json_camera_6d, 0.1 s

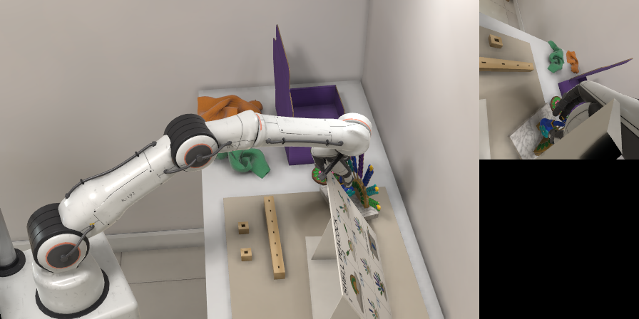R 278 50 1980, 39 60 70, -56 -44 70, 32, tips 21 40 176, 34 92 178, 9 93 178, -14 57 90, -31 56 80. Base. Camera 1440, -3 -77 -64
{"arm": {"position": [0.278, 0.050, 1.980], "rotation": [-0.728, 0.665, -0.168, -0.564, -0.442, 0.697], "gripper": 0.032, "thumb": [0.021, 0.040, 0.176], "index": [0.034, 0.092, 0.178], "middle": [0.009, 0.093, 0.178], "ring": [-0.014, 0.057, 0.090], "little": [-0.031, 0.056, 0.080]}, "base": [0.000, 0.000, 0.000]}

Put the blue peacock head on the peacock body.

{"arm": {"position": [0.278, 0.050, 1.980], "rotation": [-0.728, 0.665, -0.168, -0.564, -0.442, 0.697], "gripper": 0.032, "thumb": [0.022, 0.040, 0.176], "index": [0.034, 0.093, 0.178], "middle": [0.009, 0.094, 0.178], "ring": [-0.014, 0.057, 0.093], "little": [-0.031, 0.056, 0.084]}, "base": [0.000, 0.000, 0.000]}
